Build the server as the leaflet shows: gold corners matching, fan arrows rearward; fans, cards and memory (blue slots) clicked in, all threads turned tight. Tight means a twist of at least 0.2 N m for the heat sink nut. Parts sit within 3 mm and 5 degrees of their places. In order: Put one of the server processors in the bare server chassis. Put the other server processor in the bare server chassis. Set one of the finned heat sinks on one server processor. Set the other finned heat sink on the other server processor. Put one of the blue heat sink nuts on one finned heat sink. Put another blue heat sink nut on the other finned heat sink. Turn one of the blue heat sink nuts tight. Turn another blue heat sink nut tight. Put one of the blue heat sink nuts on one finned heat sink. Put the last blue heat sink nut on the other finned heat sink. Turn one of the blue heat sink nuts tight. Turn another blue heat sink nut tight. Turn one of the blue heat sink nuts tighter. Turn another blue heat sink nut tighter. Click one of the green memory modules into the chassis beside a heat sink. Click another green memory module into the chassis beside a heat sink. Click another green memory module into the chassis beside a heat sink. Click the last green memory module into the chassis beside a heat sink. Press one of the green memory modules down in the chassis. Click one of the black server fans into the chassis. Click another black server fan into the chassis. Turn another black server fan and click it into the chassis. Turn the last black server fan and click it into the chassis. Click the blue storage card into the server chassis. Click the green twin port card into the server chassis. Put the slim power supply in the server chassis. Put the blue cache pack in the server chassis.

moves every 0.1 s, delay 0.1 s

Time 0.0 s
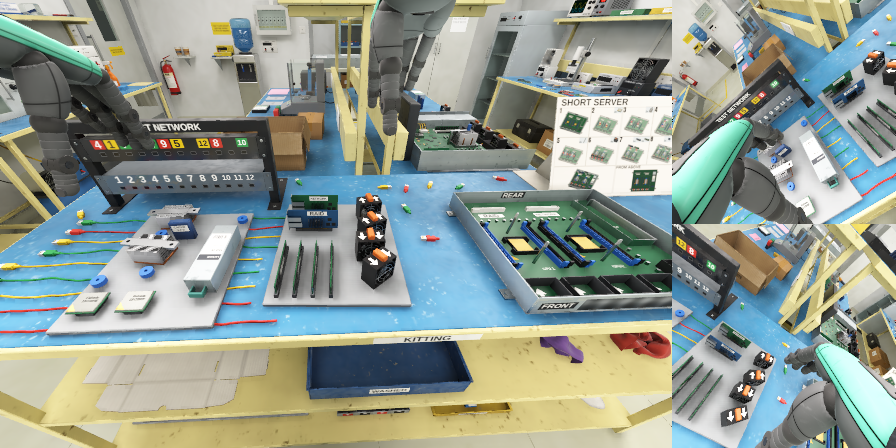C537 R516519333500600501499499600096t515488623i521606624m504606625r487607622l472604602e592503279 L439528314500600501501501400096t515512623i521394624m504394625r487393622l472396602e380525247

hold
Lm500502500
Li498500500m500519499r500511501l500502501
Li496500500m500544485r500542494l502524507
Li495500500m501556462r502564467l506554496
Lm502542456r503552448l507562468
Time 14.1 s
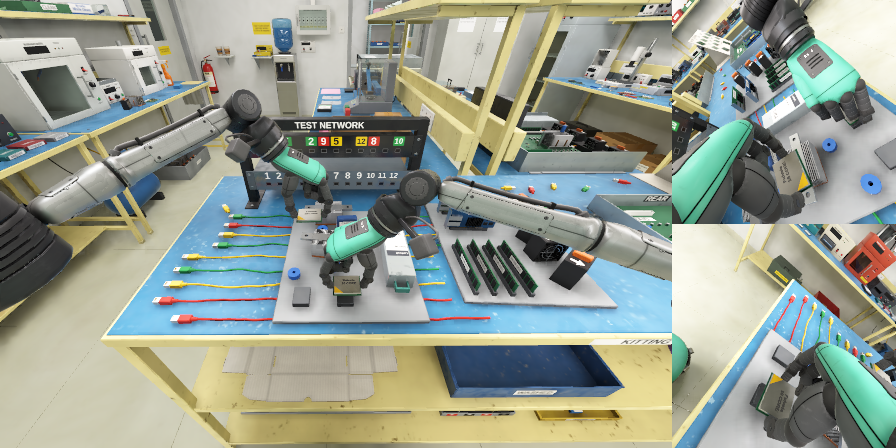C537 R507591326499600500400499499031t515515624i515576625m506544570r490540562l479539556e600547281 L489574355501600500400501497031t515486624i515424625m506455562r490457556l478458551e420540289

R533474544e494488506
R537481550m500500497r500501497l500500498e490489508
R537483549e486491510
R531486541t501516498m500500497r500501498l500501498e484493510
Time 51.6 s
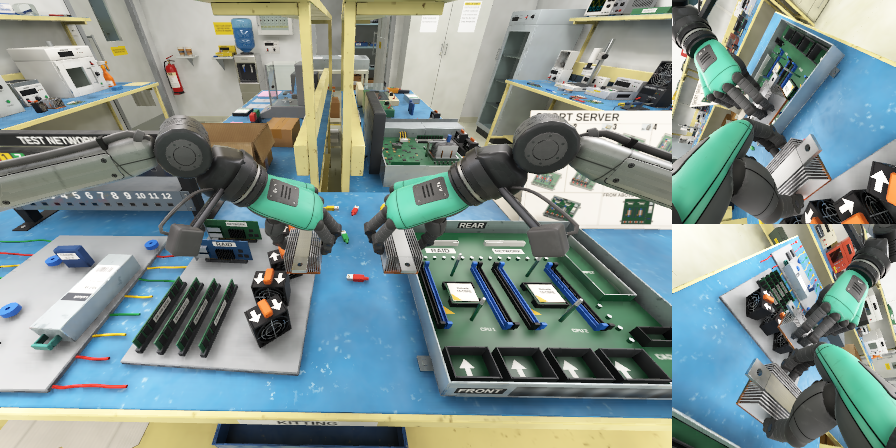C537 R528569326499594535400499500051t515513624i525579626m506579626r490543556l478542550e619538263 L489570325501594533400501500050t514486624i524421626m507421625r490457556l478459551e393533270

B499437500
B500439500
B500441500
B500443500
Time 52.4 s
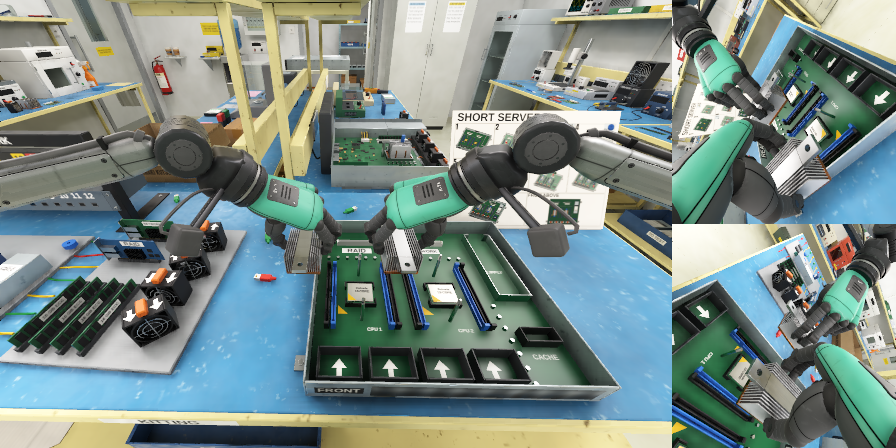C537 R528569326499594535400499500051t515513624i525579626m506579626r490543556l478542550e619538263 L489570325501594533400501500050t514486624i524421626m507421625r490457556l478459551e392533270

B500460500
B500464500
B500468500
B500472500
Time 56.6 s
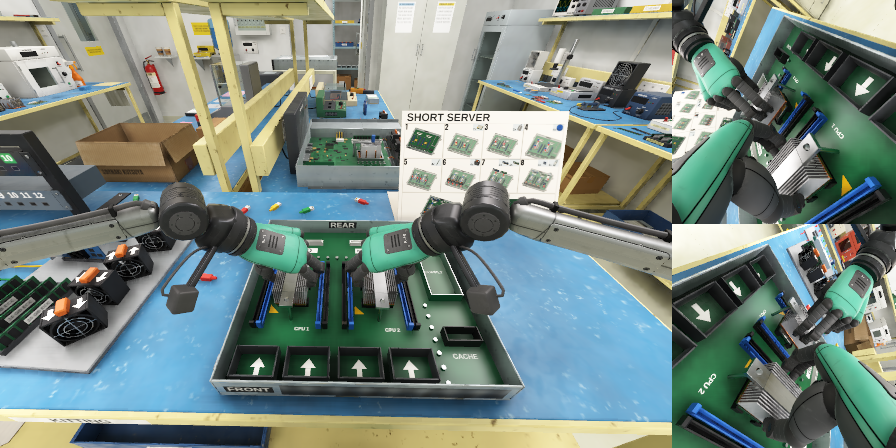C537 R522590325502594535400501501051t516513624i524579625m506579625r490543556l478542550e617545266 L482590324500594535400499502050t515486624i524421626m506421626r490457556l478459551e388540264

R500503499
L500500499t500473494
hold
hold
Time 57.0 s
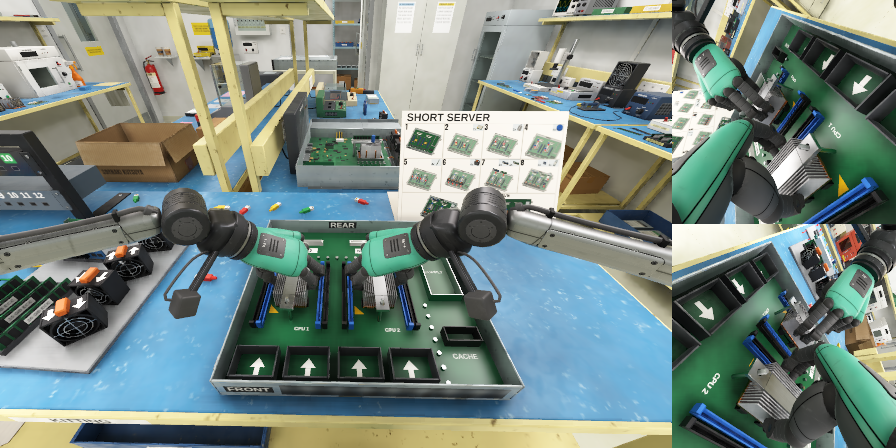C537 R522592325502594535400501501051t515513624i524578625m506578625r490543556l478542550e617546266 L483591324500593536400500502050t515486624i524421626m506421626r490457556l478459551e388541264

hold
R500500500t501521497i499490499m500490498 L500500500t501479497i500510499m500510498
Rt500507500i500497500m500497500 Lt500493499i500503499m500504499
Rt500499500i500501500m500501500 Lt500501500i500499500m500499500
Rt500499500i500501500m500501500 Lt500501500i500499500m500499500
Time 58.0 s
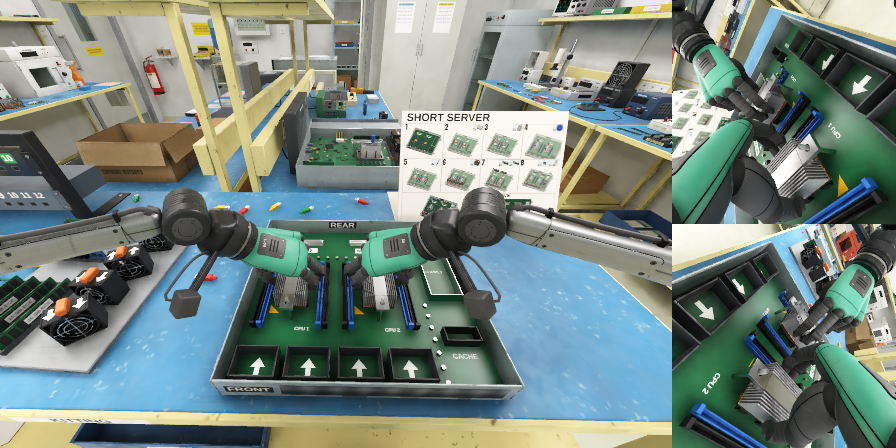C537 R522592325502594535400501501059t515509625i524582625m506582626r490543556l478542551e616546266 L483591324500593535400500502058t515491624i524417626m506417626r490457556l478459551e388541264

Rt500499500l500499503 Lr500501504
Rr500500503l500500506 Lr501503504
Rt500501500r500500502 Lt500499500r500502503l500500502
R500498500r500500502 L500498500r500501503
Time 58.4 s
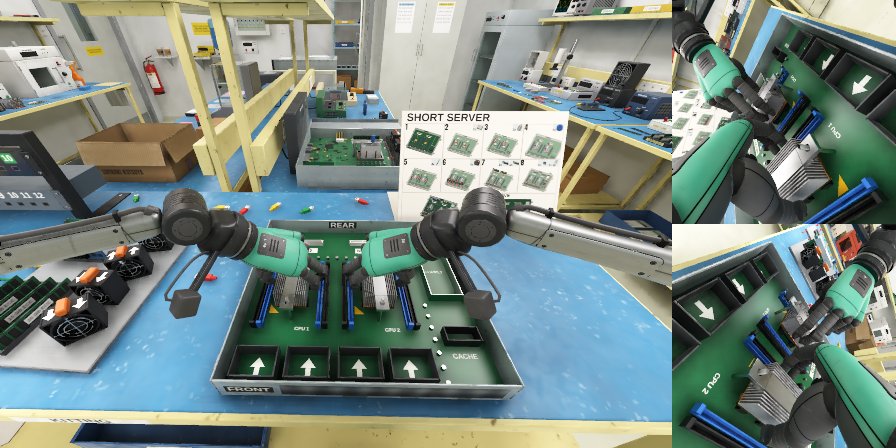C537 R522592325502594535400501501067t515505625i524587625m506587625r490541562l478539555e616546266 L483591324500593535400500502067t514495624i524413626m506413626r490459561l479461556e388541264

R500491500r500500502e501494500 L500491500r500500502l500500502e500493500
R501481500r500500502e503490499 L500481499499500500500r500500502
R509470499498504501500r500500502 L503470493495496500500r500499502l500500502
R521466498496509501500r500500502 L506464485489492499500
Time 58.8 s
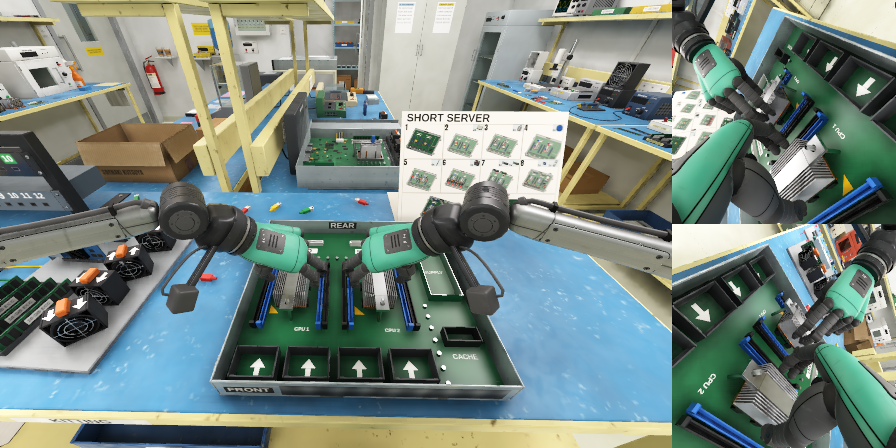C537 R522588326501594535400501501066t515506625i524587625m506587625r490540564l478539559e617544266 L482588324500594535400499502066t514494624i524413626m506413626r490461564l478461558e388539264

R537472498492515501500 L510469477483487498500l501500501
R550484497489521501500 L511480472479484498500
R557492497488524503500 L510488475481485498500
R558493497488524504500 L507492481485489497500
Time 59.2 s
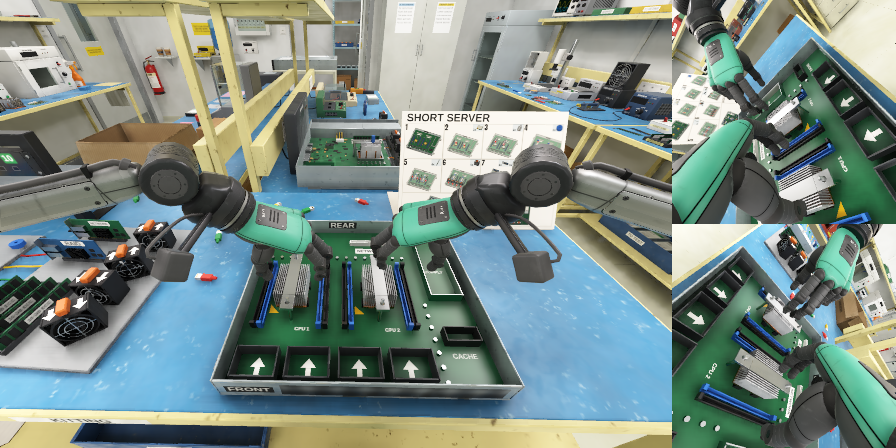C537 R536578324506597524402500521066t515506625i524587625m506587625r490540566l478539559e623540258 L486576315498599514401500485066t514494624i524413626m506413626r490460566l479461559e390535266

R557494496488524505500 L503496489491494498500
R554494497489523505500
R546495497491519505500
R534496498494514504500
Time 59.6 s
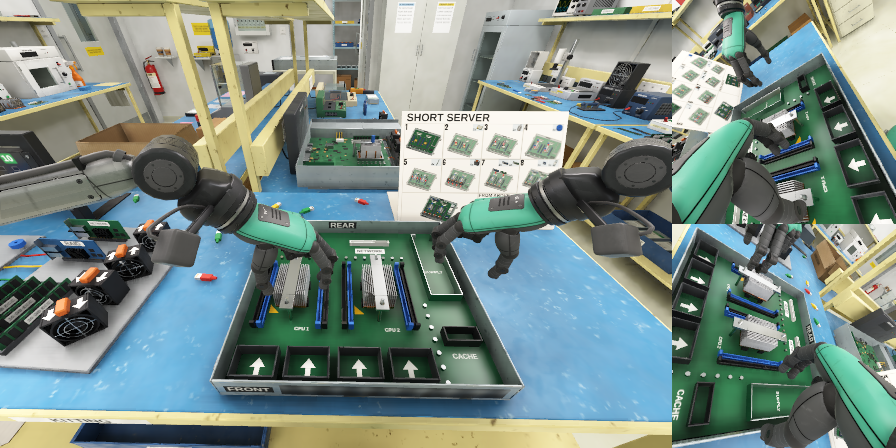C537 R559575322503600506415500553066t515506625i524587625m506587625r490540566l478539559e629537242 L488574309500600500403500475066t514494624i524413626m506413626r490460566l479461559e390534266

R518498499496508502500
L500500500
R500500500
hold
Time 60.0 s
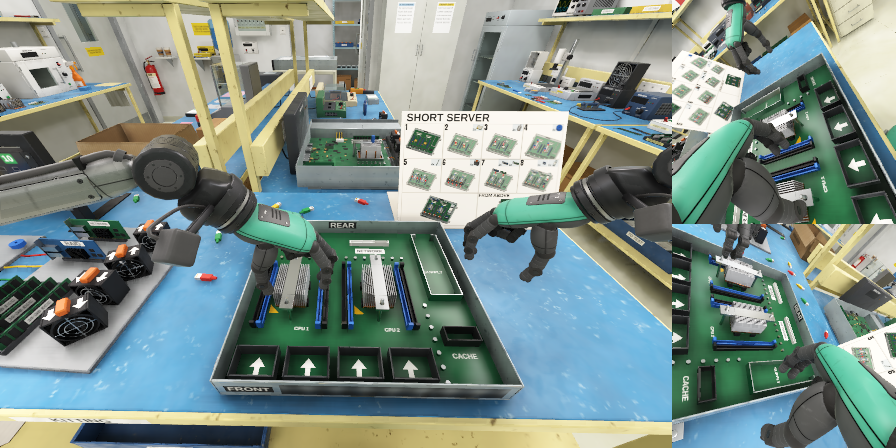C537 R569574322500600500423500564066t515506625i524587625m506587625r490540566l478539559e631536236 L488574309500600500403500475066t514494624i524413626m506413626r490460566l479461559e390534266

hold
hold
hold
B500504500
B500508500
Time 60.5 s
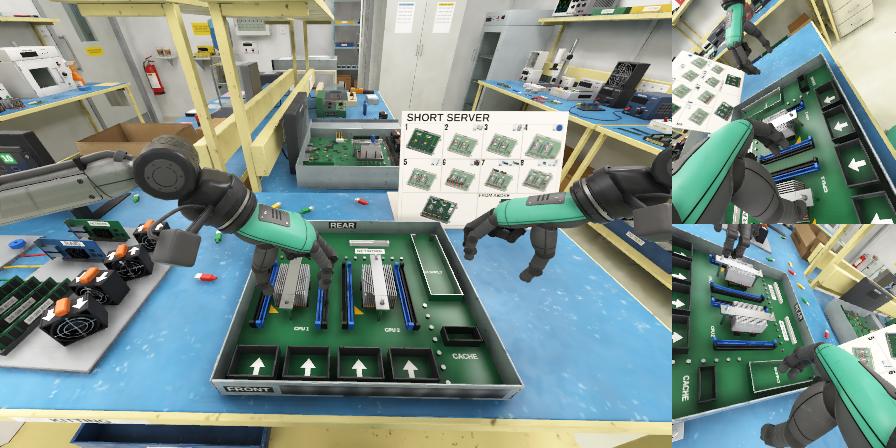C537 R569574322500600500423500564066t515506625i524587625m506587625r490540566l478539559e631536236 L488574309500600500403500475066t514494624i524413626m506413626r490460566l479461559e390534266

R499499500 B500513500
B500518500
B500523500
B500527500
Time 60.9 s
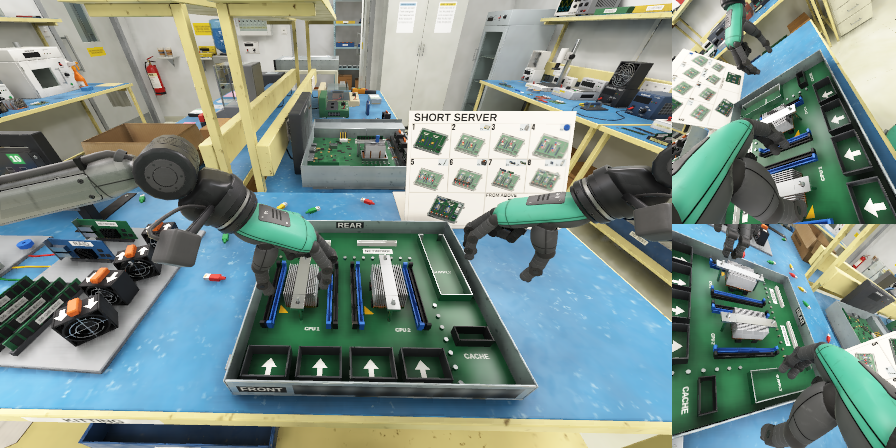C537 R569574322500600500423500564066t515506625i524587625m506587625r490540566l478539559e632536236 L487574309500600500403500475066t514494624i524413626m506413626r490460566l479461559e391534266

B500530500
B500534499
B500538499
B500543500
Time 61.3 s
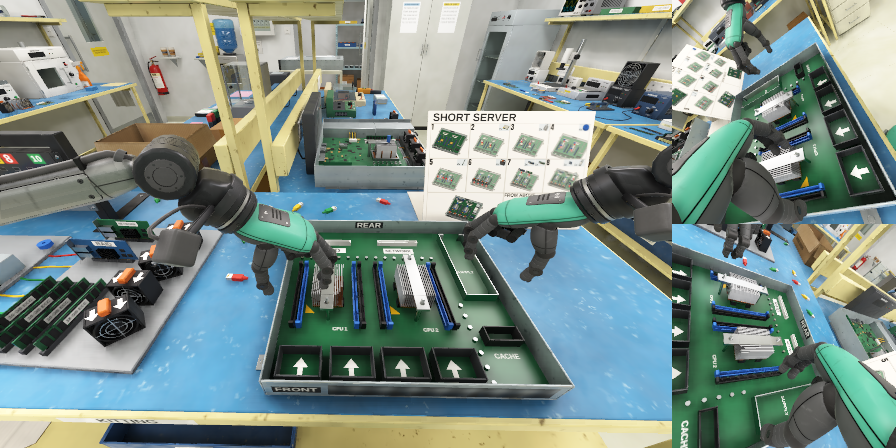C537 R569574322500600500423500564066t515506625i524587625m506587625r490540566l478539559e632536236 L487574309500600500403500475066t514494624i524413626m506413626r490460566l479461559e391534266

B500547500
B500550500
B500553499
B500556499
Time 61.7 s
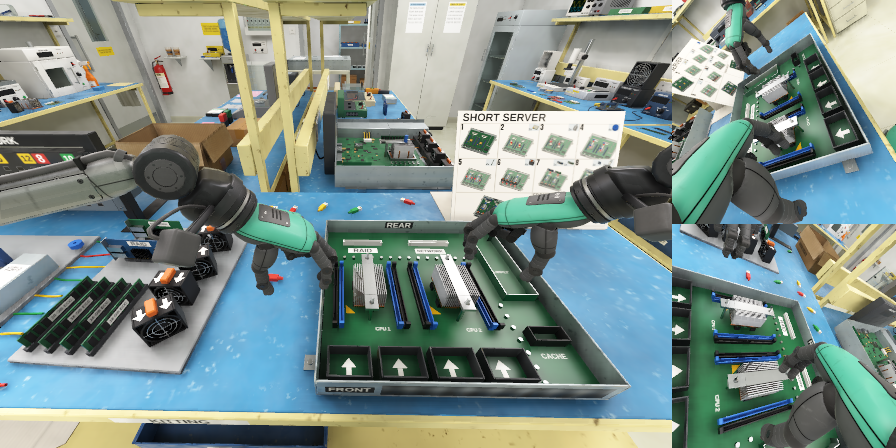C537 R569574322500600500423500564066t515506625i524587625m506587625r490540566l478539559e633536236 L488574309500600500403500475066t514494624i524413626m506413626r490460566l479461559e392534266

B500558499
B500561500
B501563500
B501566500
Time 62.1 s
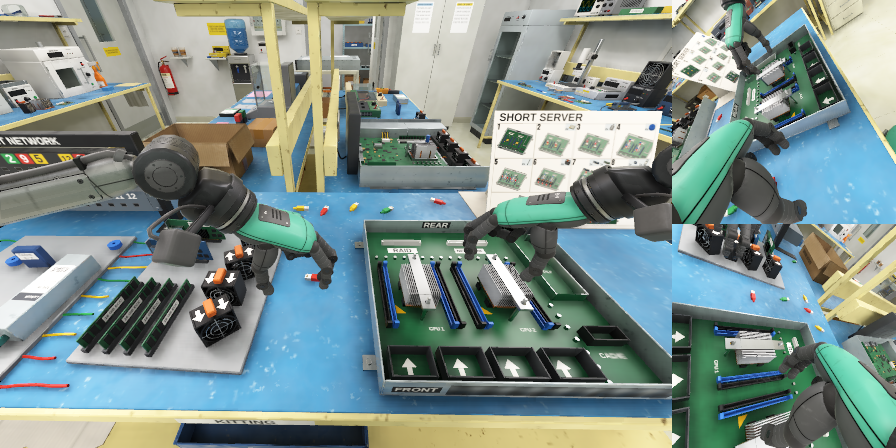C537 R569574322500600500423500564066t515506625i524587625m506587625r490540566l478539559e634536236 L487574309500600500403500475066t514494624i524413626m506413626r490460566l479461559e393534266

B500568499
B500569499
B500570499
B500571500
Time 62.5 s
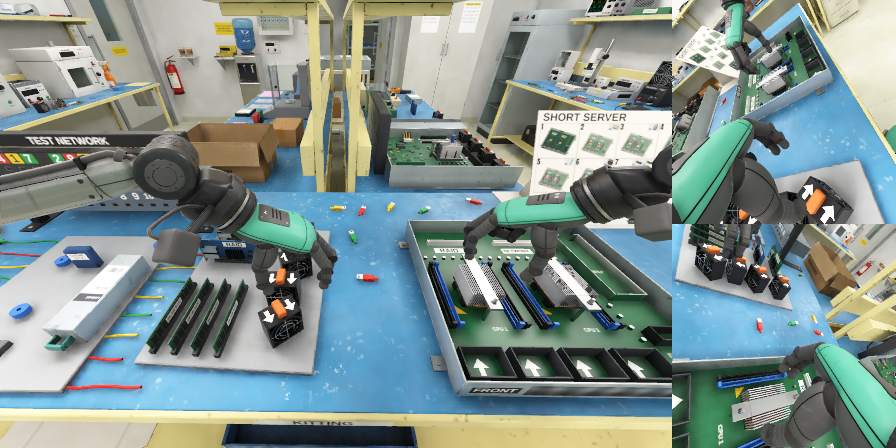C537 R569574322500600500423500564066t515506625i524587625m506587625r490540566l478539559e634536236 L488574309500600500403500475066t514494624i524413626m506413626r490460566l479461559e393534266

B500572500
B500572499
B500572499
B500572499
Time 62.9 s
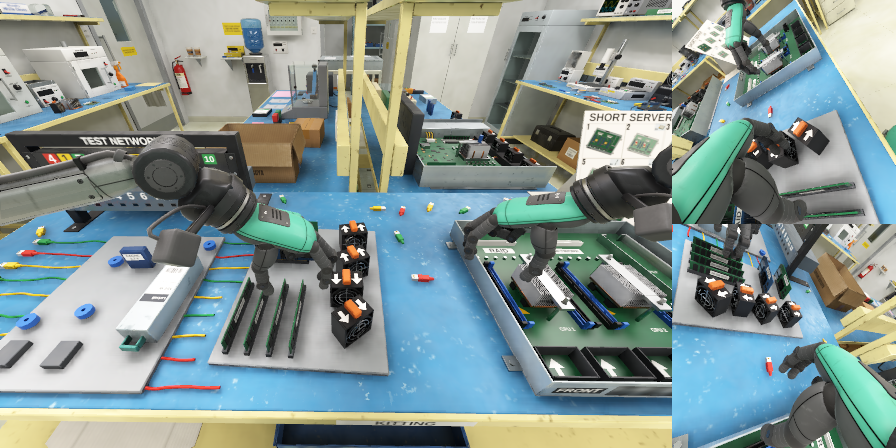C537 R569574322500600500423500564066t515506625i524587625m506587625r490540566l478539559e635536236 L488574309500600500403500475066t514494624i524413626m506413626r490460566l479461559e393534266

B500572500
B500571499
B500570500
B501569499
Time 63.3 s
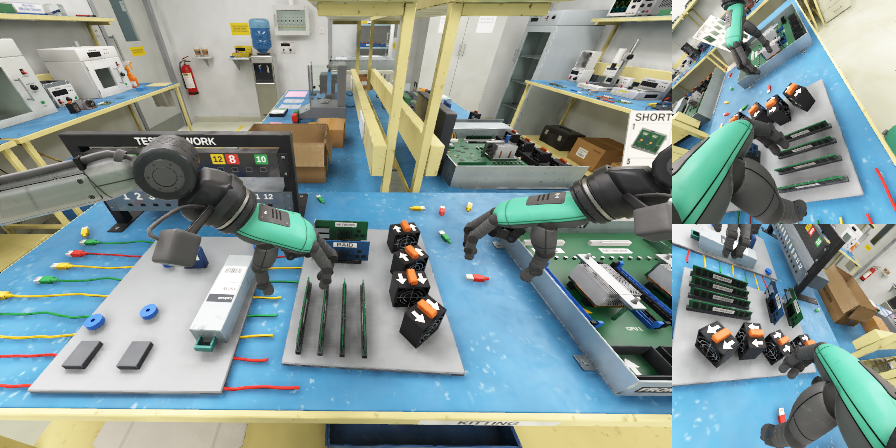C537 R569574322500600500423500564066t515506625i524587625m506587625r490540566l478539559e634536236 L488574309500600500403500475066t514494624i524413626m506413626r490460566l479461559e393534266

B500567500
B500565499
B500562500
B501560499
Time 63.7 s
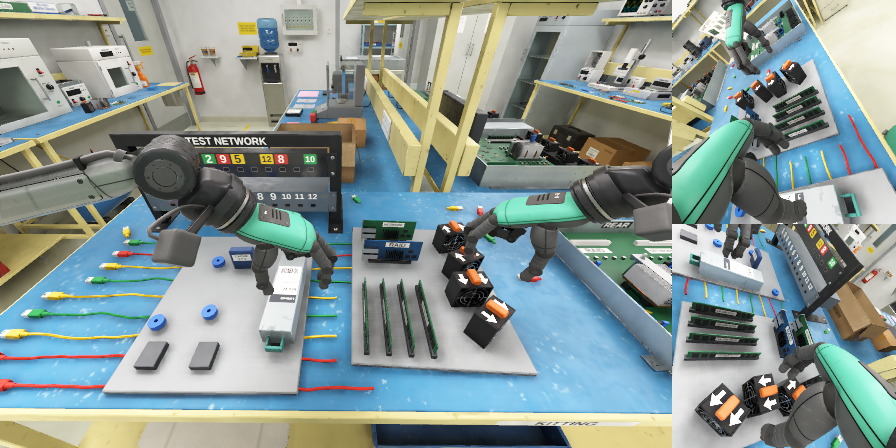C537 R569574322500600500423500564066t515506625i524587625m506587625r490540566l478539559e634536236 L488574309500600500403500475066t514494624i524413626m506413626r490460566l479461559e393534266

B500558500
B500555499
B500552500
B500548500
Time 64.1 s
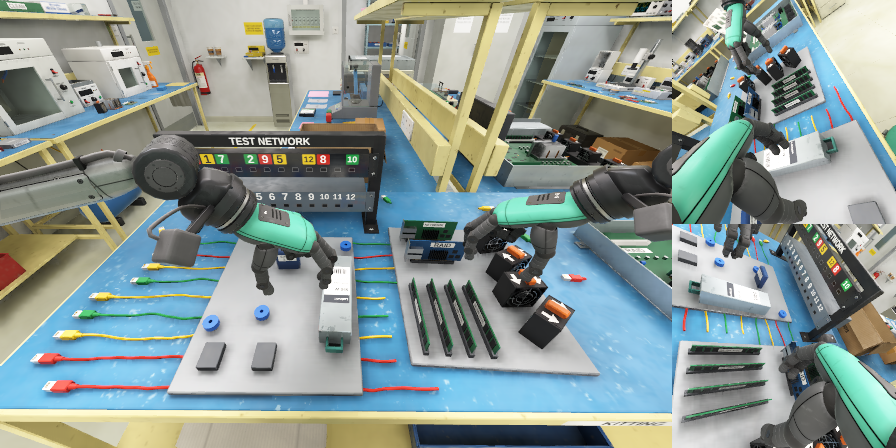C537 R569574322500600500423500564066t515506625i524587625m506587625r490540566l478539559e634536236 L488574309500600500403500475066t514494624i524413626m506413626r490460566l479461559e393534266

B500545500
B500541499
B500537499
B500533500
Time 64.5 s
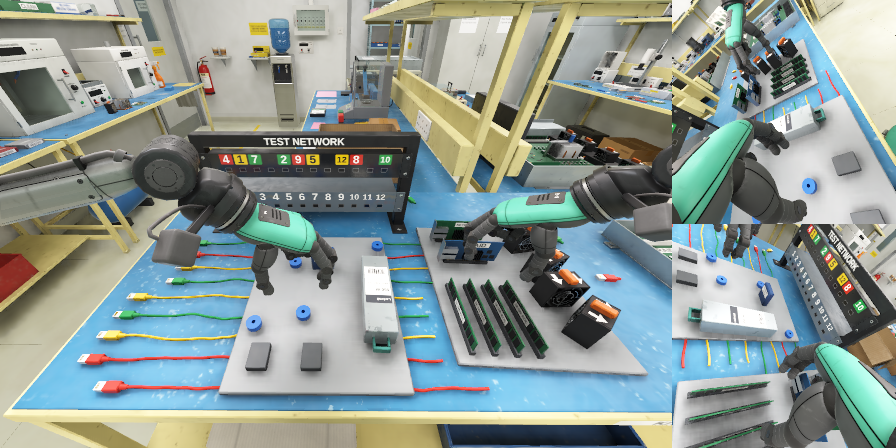C537 R569574322500600500423500564066t515506625i524587625m506587625r490540566l478539559e633536236 L488574309500600500403500475066t514494624i524413626m506413626r490460566l479461559e392534266

B500529500
B500525500
B500520500
B500516500
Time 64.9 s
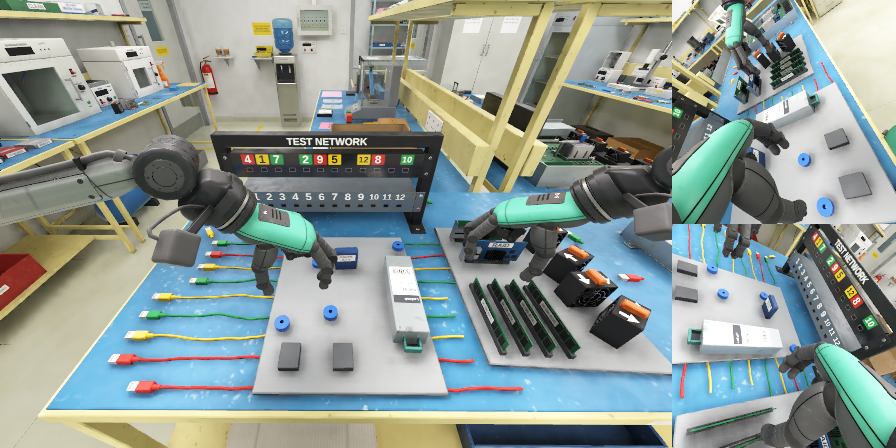C537 R569574322500600500423500564066t515506625i524587625m506587625r490540566l478539559e632536236 L488574309500600500403500475066t514494624i524413626m506413626r490460566l479461559e391534266

B500511500
B500507500
hold
hold
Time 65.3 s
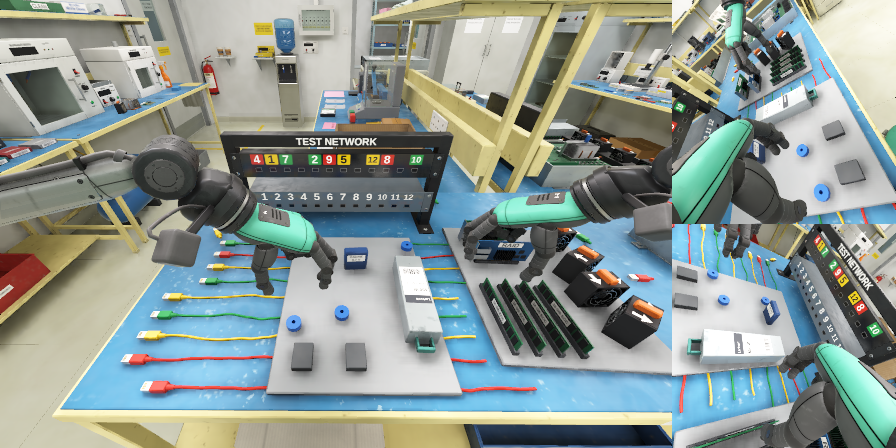C537 R569574322500600500423500564066t515506625i524587625m506587625r490540566l478539559e631536236 L488574309500600500403500475066t514494624i524413626m506413626r490460566l479461559e390534266

hold
hold
hold
L496517499t501499500i500501500m500501500
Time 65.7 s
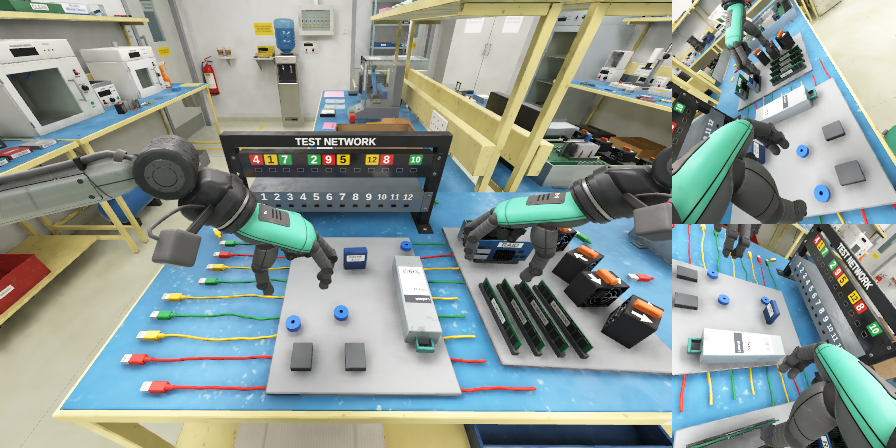C537 R569574322500600500423500564066t515506625i524587625m506587625r490540566l478539559e631536236 L488574309500600500403500475066t514494624i524413626m506413626r490460566l479461559e390534266

L494533499t501493500i500506500m500507500
L493540499t500488500i500512500m500512500
L494535499t500488500i500512500m500512500
L496521499t500497500i500501500m500502499
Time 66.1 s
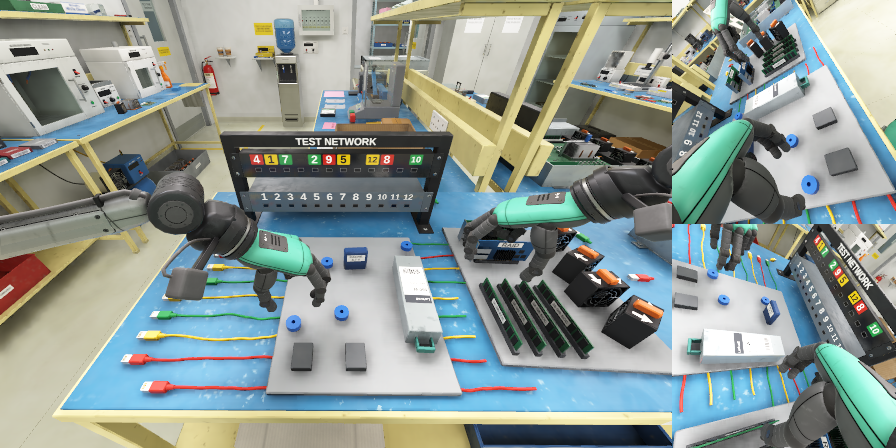C537 R569574322500600500423500564066t515506625i524587625m506587625r490540566l478539559e631536236 L485587309500600500403500475050t515486624i524421626m506421626r490460566l479461559e388538264

L499508499t501489498i499504499m500505498r500500498l500500499
Lt500498500i500503500m500502500r500500501l500500501
Lt500496500m500503500r499500500l500501500
L499500500500499500500t500502501i500501500m500500501r500500501l500500501
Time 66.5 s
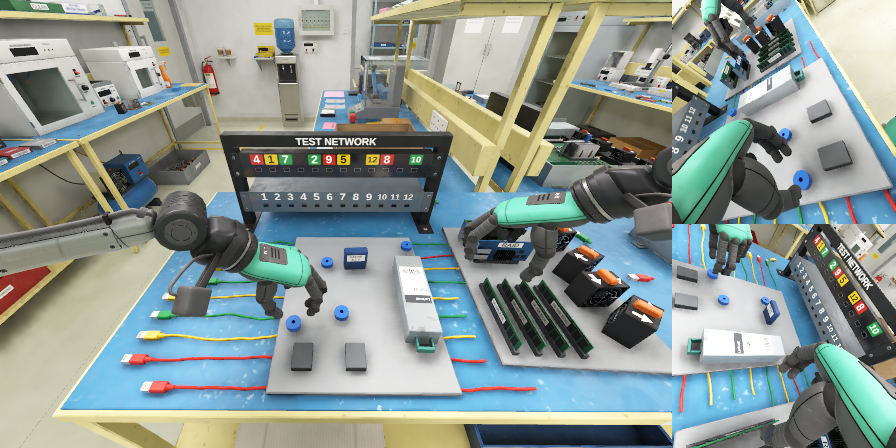C537 R569574322500600500423500564066t515506625i524587625m506587625r490540566l478539559e631536236 L485591308500600500403500475037t515478624i524426625m506426625r490460566l479461559e388540263

L499505500500496500500t500501500
L498512500500494500500
L498516499500494500500
L498517499500495500500
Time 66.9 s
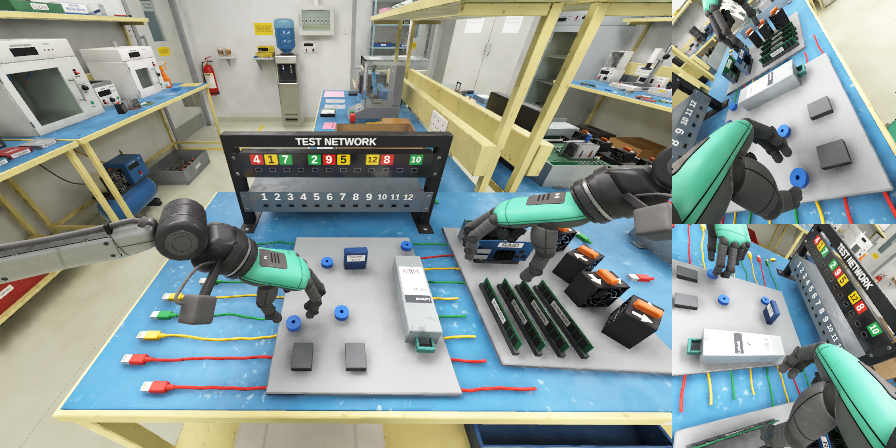C537 R569574322500600500423500564066t515506625i524587625m506587625r490540566l478539559e631536236 L484594309500600500405500469038t515480624i524427625m506426625r490460566l479461560e388541263

L499515499e499500499
L500511500
L500506500
hold
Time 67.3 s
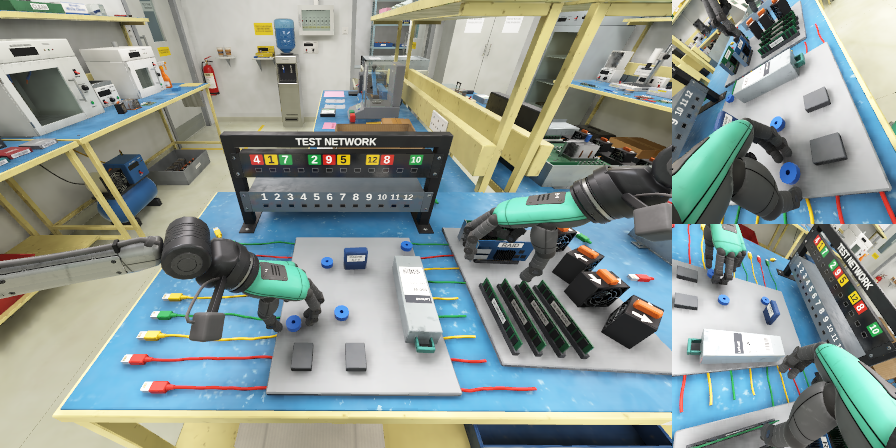C537 R569574322500600500423500564066t515506625i524587625m506587625r490540566l478539559e631536236 L484600308500600500406500466038t515480624i523426625m506426625r490460566l479461560e387542262

hold
hold
R486500498500492500500t500505500i500494500m500494500 Lt500496500i500504500m500505500
R471500497500484500500t500511500i500489500m500489500
R457500495500476500500t500511500i500488500m500488500 Lt500496500i500504500m500505500
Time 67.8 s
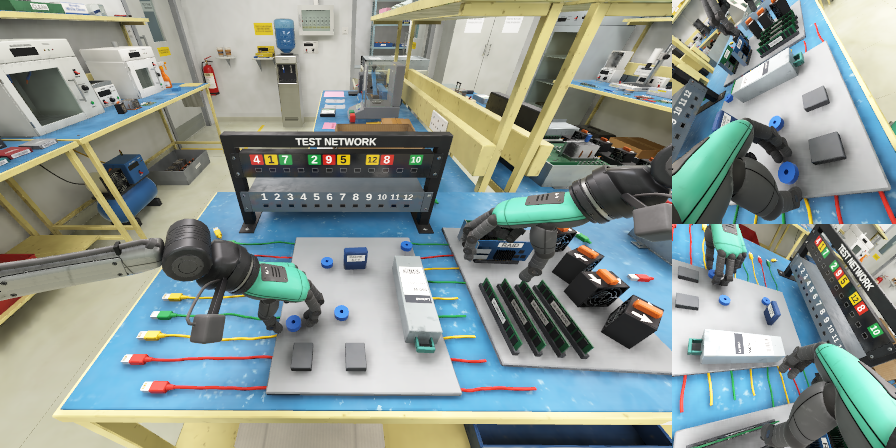C537 R567574322500600500421500561065t515507625i524586625m506586626r490540566l478539559e630537237 L484600308500600500406500466037t515479624i523427625m506427625r490460566l479461560e387542262

R449500495500471500500t500510500i500495500m500495500 Lt500497500i500504500m500505500
R445500494500469501500t500503500i500496500m500496500 Lt500497500i500504500m500505500
R444500494500469501500t500503500 L500498500t500497500i500504500m500505500
R445499493500469501500t500501500e472505548 L500490500t500497500i500504500m500505500
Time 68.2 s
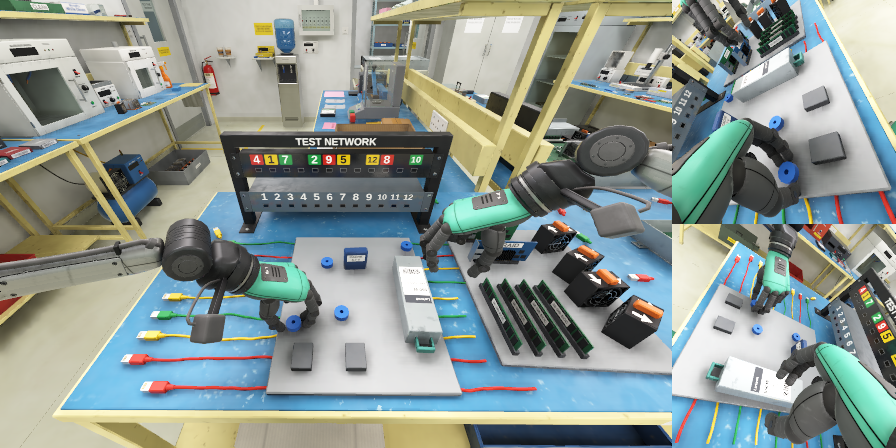C537 R547575319500600500404500526043t515518625i524576625m506576626r490540566l478539559e625540253 L484600308500600500406500466026t515475624i523433625m506434625r490460566l479461560e387542262

R445499493500468500500t500508498i499495499m500495498r500500498l501500499e466503549 L497481501t500496500i500504500m500505500
R446499494500469500500t500503500i499498500m500498500r499500500l501500500e461504547 L485474504i500504500m500506500
R448501494500471501500t499500500i500501500m500501500l500500501e458505543 L471471508500499500500t499496500i500504500m500506500
R456500495501476501500t500497501i500502501m500502501r500500501 L457473512t499496500i500504500m500506500
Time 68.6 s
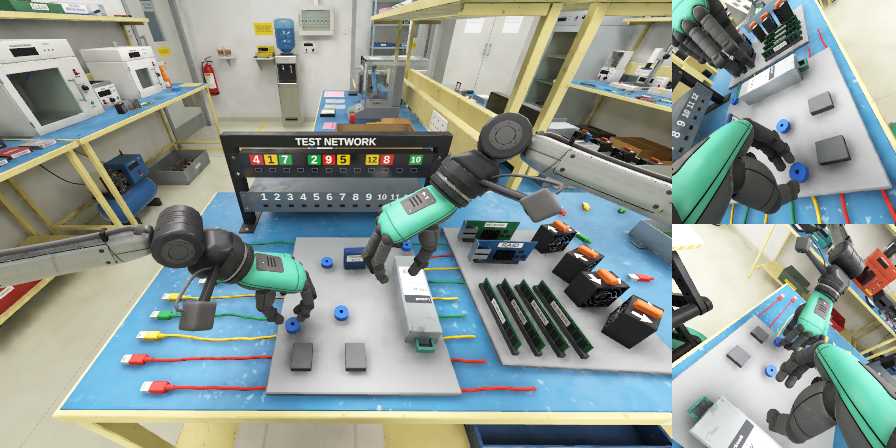C537 R524575316501600500402501481033t515523624i523571625m506571624r490540565l479539559e611542273 L482593309500600500406500466017t516471624i524437625m506440626r490460566l479461560e386540260

R467500496501482501500 L448478513t500496500i500504500m500506500
R483499498500490500500t500499500 L444481514t500496500i500505500m500506500
R494499499 L445481514t500496500i500505500
L446481515t500496500i500505500
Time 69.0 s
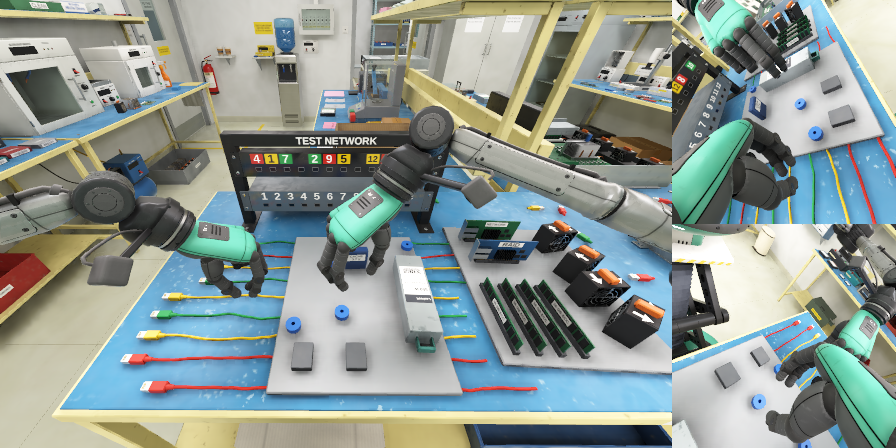C537 R510574314500600500410500456038t515521625i523573626m506573625r490540566l478539560e599543284 L462583314500600500406501465006t515466624i524442625m506447626r490460566l479461560e380537248

R501500500 L449482514t500496500i500505500
L457485512t500496500i500504500
L467489508t500496500i500503500
L482494504t500496500
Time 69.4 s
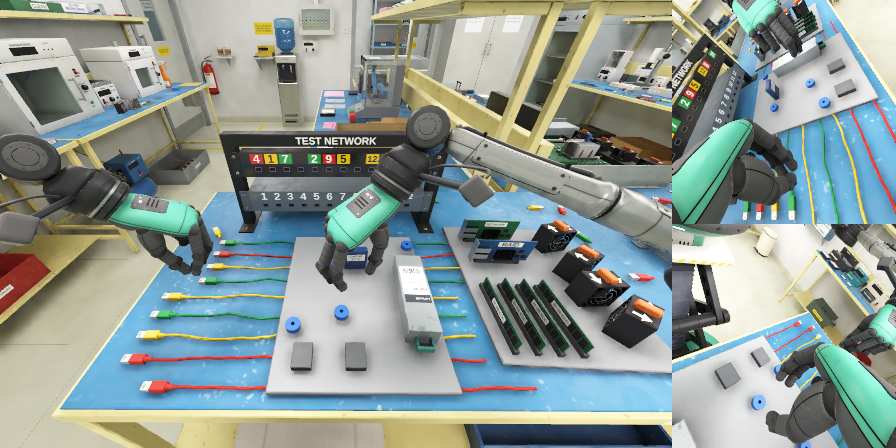C537 R509574314500600500411500455038t515520624i523573626m506573625r490540566l478539560e598543284 L441576319501600500406501466000t515462624i524448626m506450626r490460566l479461560e377536241

Lt500496499i499503499m500502499
Lt501488496i498506498m499506497r500500498l500500498
Lr500500497l501500497
Lt500497499i500502499m500502499r500500497
